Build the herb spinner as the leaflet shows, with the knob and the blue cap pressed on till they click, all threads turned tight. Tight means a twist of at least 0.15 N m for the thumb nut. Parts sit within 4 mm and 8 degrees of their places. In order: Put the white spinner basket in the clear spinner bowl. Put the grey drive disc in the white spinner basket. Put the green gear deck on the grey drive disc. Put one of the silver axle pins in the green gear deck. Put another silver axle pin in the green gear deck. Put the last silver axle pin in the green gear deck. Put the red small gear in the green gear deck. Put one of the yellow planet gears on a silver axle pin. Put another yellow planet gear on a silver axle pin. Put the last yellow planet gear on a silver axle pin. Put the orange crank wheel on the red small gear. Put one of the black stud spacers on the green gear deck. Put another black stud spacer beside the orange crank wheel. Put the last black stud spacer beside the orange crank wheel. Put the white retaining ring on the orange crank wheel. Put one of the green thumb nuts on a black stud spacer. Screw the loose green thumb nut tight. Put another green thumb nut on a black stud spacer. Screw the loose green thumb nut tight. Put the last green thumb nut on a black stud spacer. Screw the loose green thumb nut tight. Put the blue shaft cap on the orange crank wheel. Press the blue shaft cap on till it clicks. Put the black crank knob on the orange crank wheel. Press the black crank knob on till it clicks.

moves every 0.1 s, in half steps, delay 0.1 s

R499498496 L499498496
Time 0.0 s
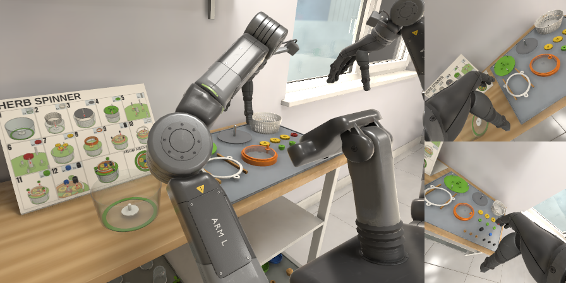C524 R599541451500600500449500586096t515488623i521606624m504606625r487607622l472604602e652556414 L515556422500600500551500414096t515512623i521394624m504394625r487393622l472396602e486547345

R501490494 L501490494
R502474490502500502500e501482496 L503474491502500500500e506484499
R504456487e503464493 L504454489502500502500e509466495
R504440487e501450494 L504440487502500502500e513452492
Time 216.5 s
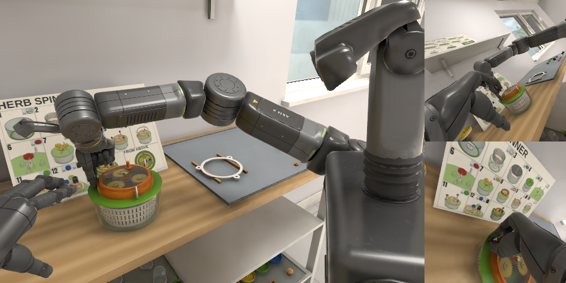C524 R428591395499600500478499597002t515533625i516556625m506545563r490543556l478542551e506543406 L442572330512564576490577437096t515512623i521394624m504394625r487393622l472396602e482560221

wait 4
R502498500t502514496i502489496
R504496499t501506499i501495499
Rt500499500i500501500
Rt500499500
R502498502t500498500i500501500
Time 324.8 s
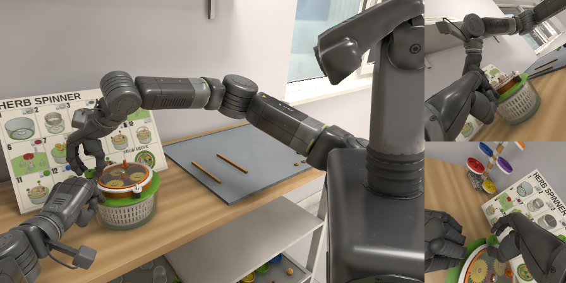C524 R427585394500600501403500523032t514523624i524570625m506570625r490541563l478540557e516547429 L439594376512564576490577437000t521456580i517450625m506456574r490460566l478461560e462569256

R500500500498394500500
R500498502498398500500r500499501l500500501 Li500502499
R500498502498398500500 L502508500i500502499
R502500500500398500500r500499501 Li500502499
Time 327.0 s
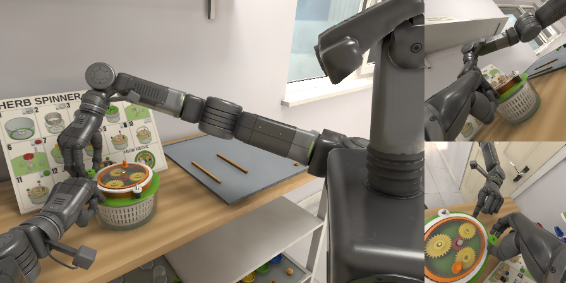C524 R427585393500600500464500407021t515527624i524564625m506563625r490540566l478539559e506557416 L439594375512564576490577437000t521456580i517450625m506456574r490460566l478461560e462569256

R504498501500520500500i500496500m500500499e515502532 Li500500499
R502498502500530500500i500495500m500500499
R502498502500542502500t500501500i499500500m500498499 Li500500499
R502498502500556502500t501513497i498495498m500492498r500500499l501500499
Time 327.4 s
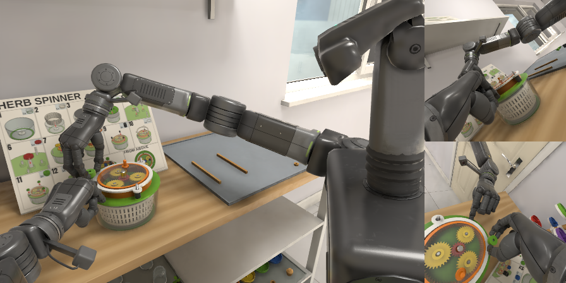C524 R427585393500600500449500414021t515525624i524560626m506562625r490540566l478539559e509558422 L439594375512564576490577437000t521456580i517449625m506456574r490460566l478461560e462569256

R504500501500564500500t502523493i498491496m499488495r500500497l501500497
R504498501498564500500t503529489i498486494m499484492e528486538
R502498500498562500500i498487495r500500497l500500497
R502496500500560500500t507527490m499483492r500500497
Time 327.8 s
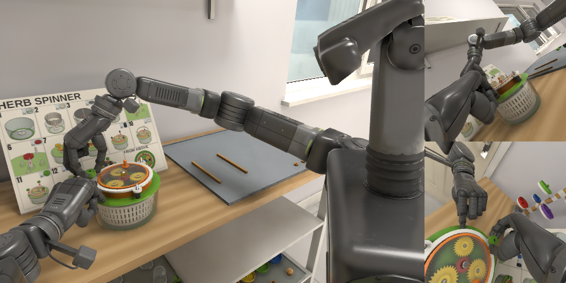C524 R427585393500600500415500447015t511530623i524558624m506561625r490540563l479540556e517557433 L439594375512564576490577437000t521456580i517449625m506456574r490460566l478461560e462569256

R502496500500560500500r500500497l500501498
R502496502500560500500t509527490r500500497l501501498
R502496500498560500500e503470493
R502496500500562500500t510527490r500501497l500501498
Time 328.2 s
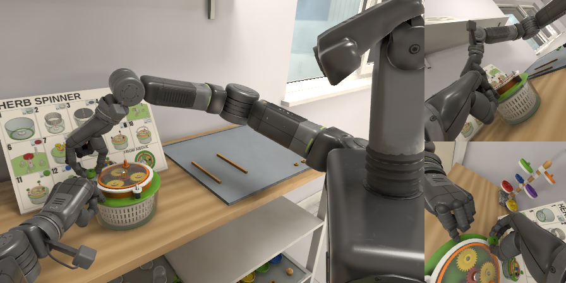C524 R427585393500600500401500485014t511530623i524558624m504560625r490540559l479541554e519552434 L439594375512564576490577437000t521456580i517449625m506456574r490460566l478461560e462569256

R502498500500556500500
R502498498500550500500 L502508500
R502496498500534500500t512528489r499501499l500501498
R502498498500518500500 L502506502
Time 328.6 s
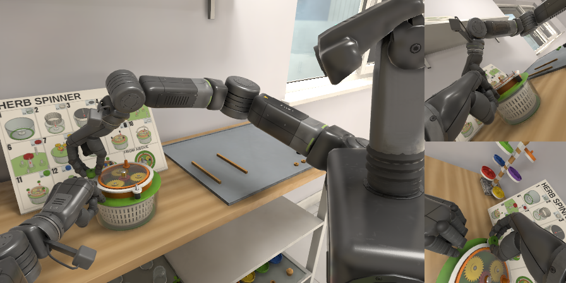C524 R427585393500600500402500518013t509530623i524557624m504560625r490541557l478542552e518548431 L439594375512564576490577437000t521456580i517449625m506456574r490460566l478461560e462569256

Li500501499
Rt514528489r500502499
hold
hold
R502496500500496500500t511520494i498492497m501488495
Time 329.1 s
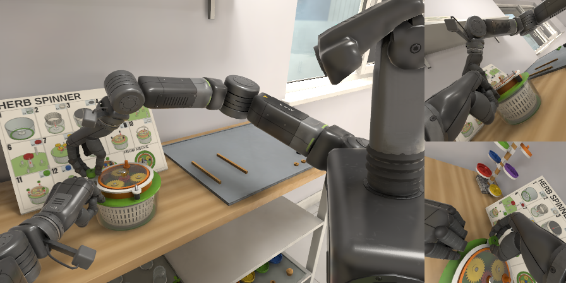C524 R427585393500600500402500520013t509530623i524557624m504560625r490543556l478542550e518547431 L438594375512564576490577437000t521456580i517450625m506456574r490460566l478461560e462569256

R502496500500490500500t503506499i499498499m500496499
R502498500500488500500t500499500i500501500m499500500r500499500
R502498500500490500500t500499500i500501500m499501500
R502498502500490500500t501499500i500502500m500502500
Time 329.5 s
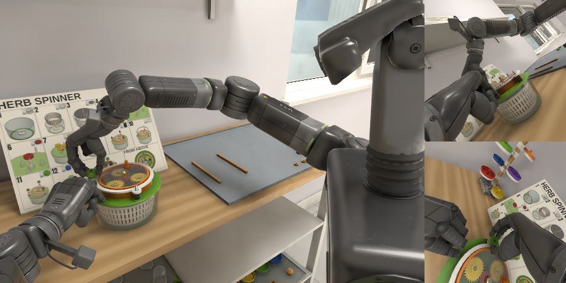C524 R427585393500600500401500514017t508528623i524558624m504561626r490543556l478542550e518548432 L439594375512564576490577437000t521456580i517450625m506456574r490460566l478461560e462569256

R503498504500490500500t501498500i500502500m500502500 Li500500499
R503498504500492500500t502495500i500509500m500507499r500499502l500499501e507498505
R505498503500494500500t504490500i501517500m501512499r500497503l501497503
R504498501500496500500t504492501i500515501m502512500r500499506l500499504
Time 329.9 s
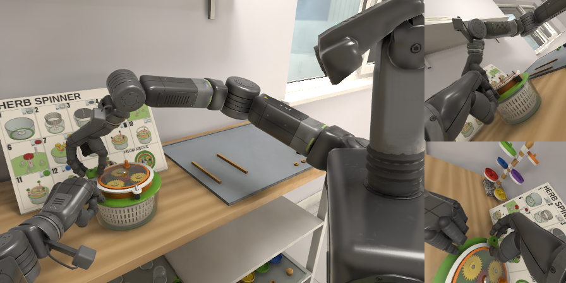C524 R427585394500600500400500507032t511522623i525568624m504569625r490541558l478541552e519548433 L439594375512564576490577437000t521456580i517450625m506456574r490460566l478461560e462569256

R504498501500496500500t504495501i499508501r500499504l500499503
R502484502r500500503l500499505
R505470503m501501500r500500502
R509464505r500500502l501500504 Li500500499
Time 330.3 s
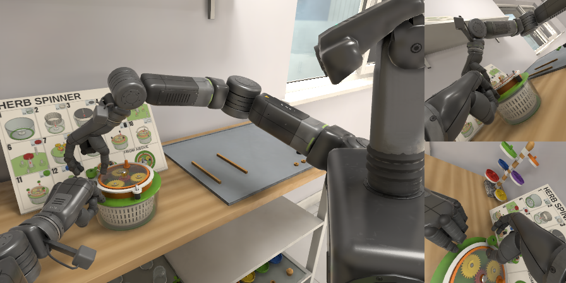C524 R428582394500600500400500505044t514517624i524576625m506576625r490540563l478539557e519547433 L439594375512564576490577437000t521456580i517449625m506456574r490460566l478461560e462569256

R513468508r500500502
R525478516r500500502
R539486528r500500502
R564494549498498500500
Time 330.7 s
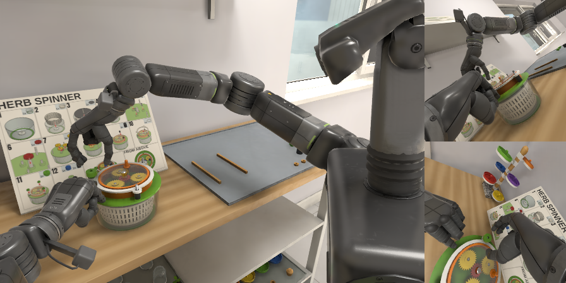C524 R431578396500600501400500505044t515517624i524576625m506577625r490540565l479539559e521546434 L439594375512564576490577437000t521456580i517449625m506456574r490460566l478461560e462569256

R585496564e576506571
R596498572e590508571
R598498572
R600500571500498498500
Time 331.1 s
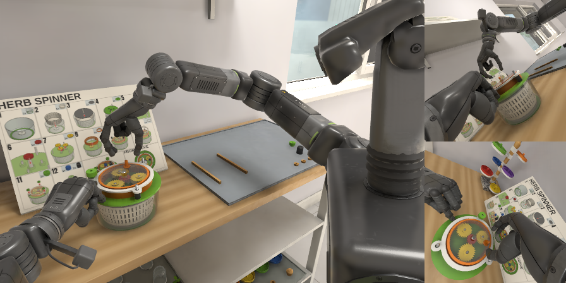C524 R447577408499600500400499504044t515517624i524576625m506577625r490540566l479539560e535547447 L439594376512564576490577437000t521456580i517449625m506456574r490460566l478461560e462569256

R598500572
R598504572
R596506570e603526537
R596510570502498498500e604530530
